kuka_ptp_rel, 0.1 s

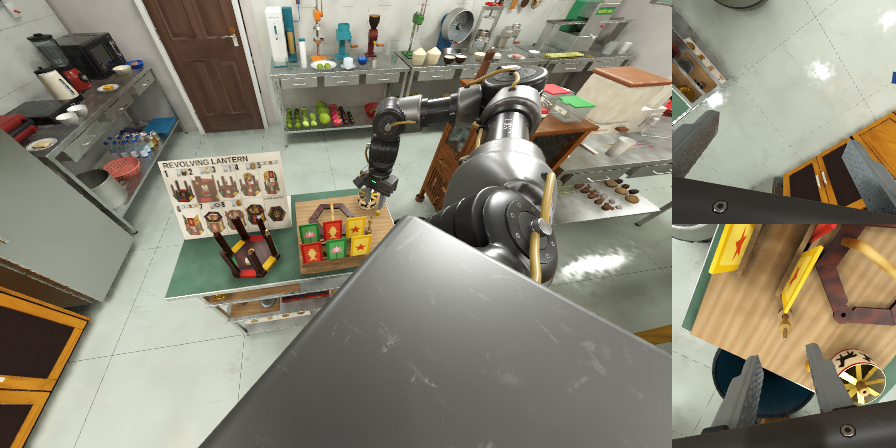R joints 116 82 -133 111 -73 -3 -155, 350 -551 187, -1 0 -100, 100 3 -1, 39. L joints -30 141 37 99 -77 41 133, 483 409 498, 0 0 -100, 0 100 0, 110. Torso joints 906. Base. Head -49 51. Camera 100 -58 736, 41 -48 -78, -76 -65 0

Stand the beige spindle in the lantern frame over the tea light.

R: PTP_REL {A1 -2.82, A2 -0.11, A3 1.65, A4 -0.56, A5 1.04, A6 -0.48, A7 -0.42}
L: PTP_REL {A1 -0.07, A2 -0.09, A3 0.04, A4 0.17, A5 0.10, A6 -0.14, A7 0.18}
SET_torso({t1 1.1})
